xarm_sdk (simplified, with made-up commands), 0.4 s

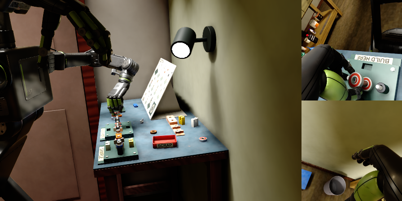R 442 -488 416, -1 0 -100, 100 0 -1, 96, tips 15 -12 123, 21 106 124, 4 106 125, -13 107 122, -28 104 102. L 350 219 96, 0 1 -100, 59 81 0, 16, tips 15 -24 124, 15 -67 125, 7 -44 67, -10 -41 60, -21 -40 54. Base. Camera 613 -960 459, -8 96 -26, 99 6 -8
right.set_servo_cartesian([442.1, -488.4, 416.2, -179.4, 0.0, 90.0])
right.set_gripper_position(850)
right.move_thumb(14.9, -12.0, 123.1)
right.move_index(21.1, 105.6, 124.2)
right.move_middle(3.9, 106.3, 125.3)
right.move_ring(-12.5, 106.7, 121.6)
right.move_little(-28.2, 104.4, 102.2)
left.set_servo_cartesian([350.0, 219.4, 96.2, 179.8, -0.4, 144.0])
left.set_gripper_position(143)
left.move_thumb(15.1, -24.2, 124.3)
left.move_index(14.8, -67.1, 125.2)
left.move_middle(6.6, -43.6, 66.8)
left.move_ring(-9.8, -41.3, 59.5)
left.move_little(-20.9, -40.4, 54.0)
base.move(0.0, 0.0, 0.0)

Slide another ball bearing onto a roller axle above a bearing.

right.set_servo_cartesian([441.8, -487.7, 416.6, -179.4, 0.0, 90.0])
left.set_servo_cartesian([349.8, 218.8, 83.0, 179.9, -0.2, 144.1])
left.set_gripper_position(14)
left.move_thumb(15.7, -30.8, 123.1)
left.move_index(15.6, -61.1, 124.0)
left.move_middle(6.5, -43.6, 66.8)
left.move_ring(-9.9, -41.4, 59.1)
left.move_little(-20.5, -40.4, 54.0)
base.move(0.0, -0.1, 0.0)
